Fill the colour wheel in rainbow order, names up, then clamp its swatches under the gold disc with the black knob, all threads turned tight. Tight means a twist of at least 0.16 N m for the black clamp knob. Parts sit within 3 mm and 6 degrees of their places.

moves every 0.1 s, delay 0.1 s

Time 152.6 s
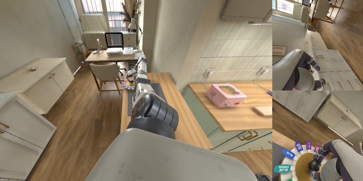C542 R491640442500600500400500505027t516525624i524567625m506567625r490540564l479539558e513593364 L375581182443582502506506400012t515472625i516434626m507457574r490460566l478461559e455556098 E427542

R499499500500536500500r500500497l501501497
R500500500500545500500r500500497e475543469
R500500500500554500500l500501498
R500500500500561500500r500501498l500501498
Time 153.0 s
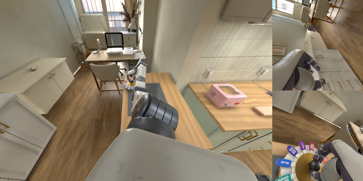C542 R491640442500600501411500546025t514525625i524566625m506565625r490540560l479540555e507607355 L375581183443582502506506400012t515472625i516434626m507457574r490460566l478461559e455556098 E427542

R500500500500564500500t502511498e459523467
R500500500500564500500
R500500500500564500500r499501499l500501499
R500500500500564500500
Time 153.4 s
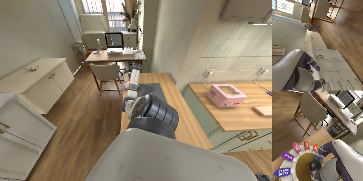C542 R491640442500600500475500597025t514526625i524566625m506566625r490541559l479541553e492617343 L375582183443582502506506400012t515472625i516434626m507457574r490460566l478461559e456556098 E427542

R500500500501563500500
R500500500500564499500
R500500500500564499500
R501499500500559499500t503509498r500501499
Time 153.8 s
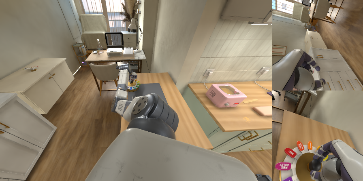C542 R491640442499600500558501581025t514526625i524566625m506566625r490541558l478541552e478611341 L375582183443582502506506400012t515472625i516434626m507457574r490460566l478461559e456556098 E427542

R501499500501550499500
R501499500500543499500
R501499500500535499500t502506499i499498500m500497499
R501499500500520500500t500501500i500499500m500499500
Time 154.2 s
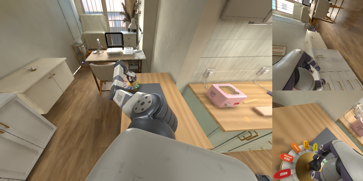C542 R491640442500600500597500524025t514526625i524566625m506567625r490542557l478542552e477596353 L375582183443582502506506400012t515472625i516434626m507457574r490460566l478461559e456556098 E427542

R501499500500501500500t500498500i500502500m500502500
R500500500500481500500t500497500i500504500m500504500
R500500500500467500500t500494500i500508500m500507500r500499502l500499501
R500500500500459500500t500494499i500505500m500506500r500500503l500498503
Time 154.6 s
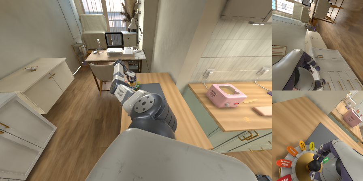C542 R491640442500600500598500518029t514524625i524568625m506568625r490542557l478542552e478593354 L375582182443582502506506400012t515472625i516434626m507457574r490460566l478461559e456556098 E427542

R500500500500450500500t501497500r500499504
R500500500500443500500m500501500l501498503
R501500499501439499500t501501500r500500502l501499504
R501500500501438499500r500500502
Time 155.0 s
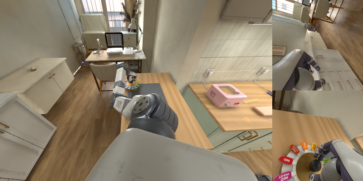C542 R491640442499600499566501575039t515519625i524573625m506574626r490541561l478539555e477609342 L375582182443582502506506400012t515472625i516434626m507457574r490460566l478461559e456556098 E427542

R500500500500438499500r500500502l500501503
R500500501500438500500r500500502l500500502
R500500500500438501500r500500502
R500500500500437501500r500500502
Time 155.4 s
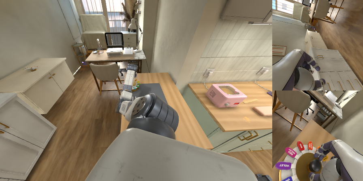C542 R491640442501600500487500599039t515520624i524573625m506574626r490541564l478539559e487616341 L375582183443582502506507400012t515472625i516434626m507457574r490460566l478461559e456556098 E427542

R500500500500437500500
R500500500499440500500r500499501
R500500499499447501500
R500499499499455501500
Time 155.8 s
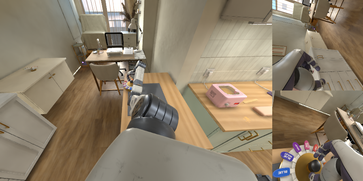C542 R491640442501600501416500555038t515520624i524573625m506574626r490541565l478539560e504609353 L375582182443582502506507400012t515472625i516434626m507457574r490460566l478461559e456556098 E427542

R500499499499463501500
R501499499499477500500
hold
hold
